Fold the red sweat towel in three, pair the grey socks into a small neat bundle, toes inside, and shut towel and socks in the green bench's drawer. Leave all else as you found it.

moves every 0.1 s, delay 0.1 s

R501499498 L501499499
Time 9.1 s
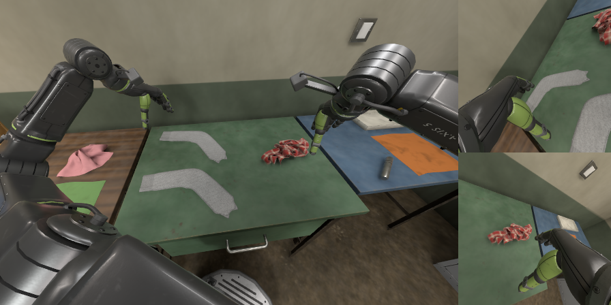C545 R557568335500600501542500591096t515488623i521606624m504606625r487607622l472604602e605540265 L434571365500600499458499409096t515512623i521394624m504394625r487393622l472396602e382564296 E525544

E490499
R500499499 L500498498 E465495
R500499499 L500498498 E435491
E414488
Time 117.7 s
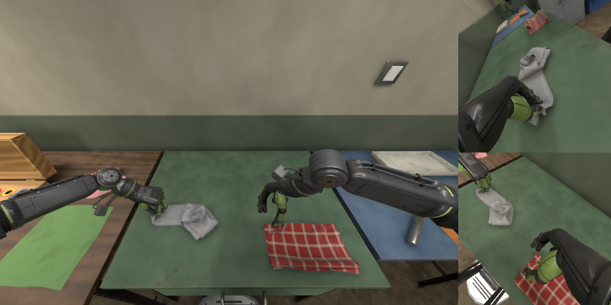C541 R526610306480587455467537587048t515515624i524578626m507578625r490540566l478539559e616568279 L427644323503600492401502487000t515464626i525451625m506449625r490460566l479461560e371569264 E500541

Lr500500497l501500497
Lr500500497l501499497
hold
L501502499t504470487i493514494m502509495r500500497l500500498
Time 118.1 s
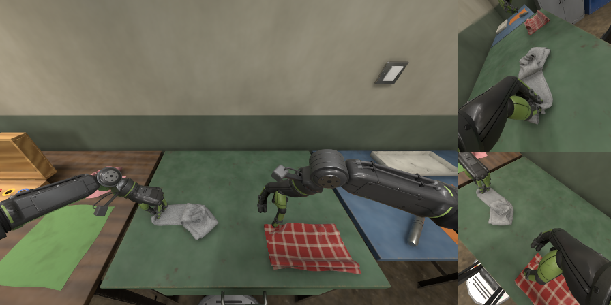C541 R526610306480587455467537587048t515515624i524578626m507578625r490540566l478539559e616568279 L427645322503600492401502487000t515461625i526451625m503451624r490460562l479461556e371569264 E500541

L502498499t503473489i494512495m502508496l500500498
L504494499500500501500t503475490i494511495m502507496r500499497l500500498
L506488499t502477491i494510496m501506497l500499498
L506484499500500501500t502478492i495510496r500499498
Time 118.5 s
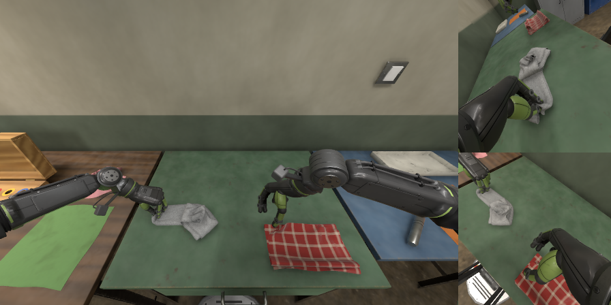C541 R526610306480587455467537587048t515515624i524578626m507578625r490540566l478539559e616568279 L427644322502600491401501487000t515461625i526451625m505450624r490460559l479460553e371569264 E500541

L505485499t502479492i495509496r500499498l500499499
L505488499499500501500m499506497l500499499
L503493499r499499499
L501497500500500500500t502480492r499498499
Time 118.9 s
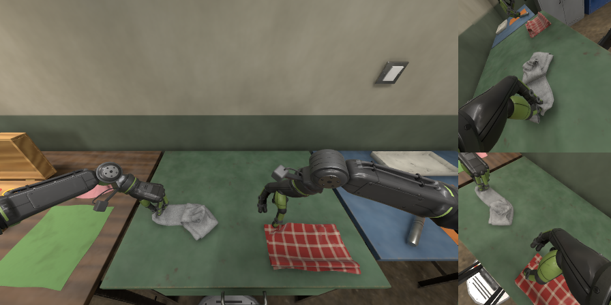C541 R526609306480587456467537587048t515515624i524578626m507578625r490540566l478539559e616568279 L429638322501600491401500487000t515461625i525451625m506450624r490459556l478459551e371567264 E500541

Lt502480493l500499500
L500499499
hold
Lt502480493i497509497m501505498
hold
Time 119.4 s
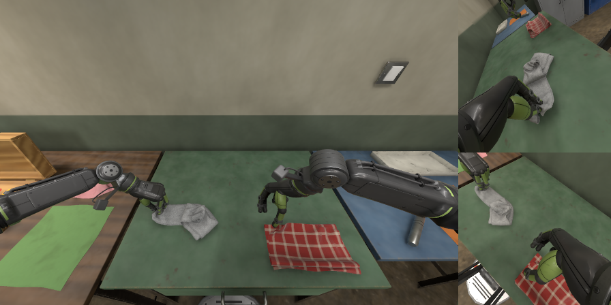C541 R526609306480587455467537587048t515515624i524578626m507578625r490540566l478539559e616568278 L430638322501600491401500487000t514461625i525451625m505450624r490457556l478458551e371567264 E500541

Lm500505497
hold
hold
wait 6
L505493498501500502500
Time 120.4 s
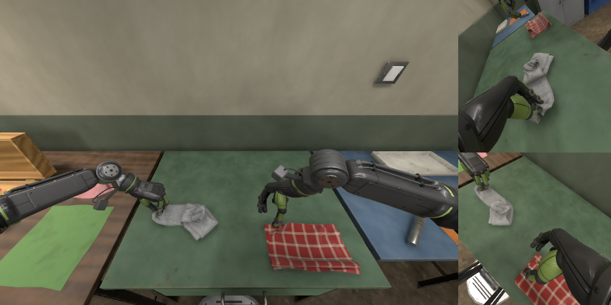C541 R526610306480587455467537587048t515515624i524578626m507578625r490540566l478539559e616568279 L430638322501600491401500487000t515461625i526451625m506449625r490457556l478458551e371567264 E500541

L510485497501500504500
L517474496502500507500
L525468494502500510500
L534469492502500513500e509485521
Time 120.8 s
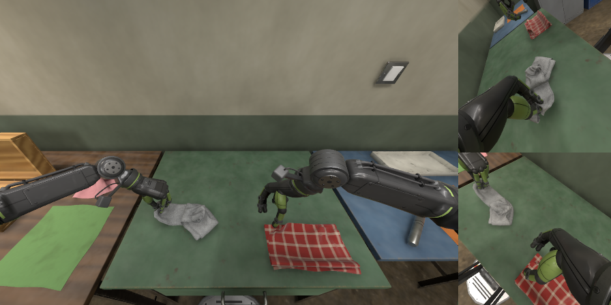C541 R526610306480587455467537587048t515515624i524578626m507578625r490540566l478539559e616568278 L435630321493600493401492487000t515461625i526451625m506449625r490457556l478458551e371565265 E500541

L541475491502500516500
L545485492503500517500
L548496492503499518500
L548508492503499518500
